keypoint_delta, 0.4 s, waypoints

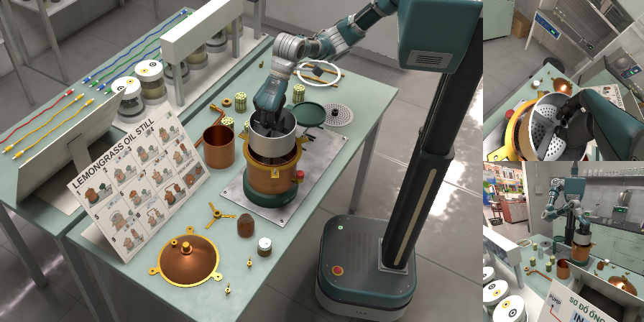R 81 961 1058, 1 100 1, -55 2 -84, 10, tips 15 31 124, 23 55 125, 6 56 125, -10 43 56, -22 42 51. Base. Camera 1250, -1 73 69, 100 1 0

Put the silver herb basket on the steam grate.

R500511495495500492505500508t500511497i499495498m500492496r500500500l501500500 B500500500
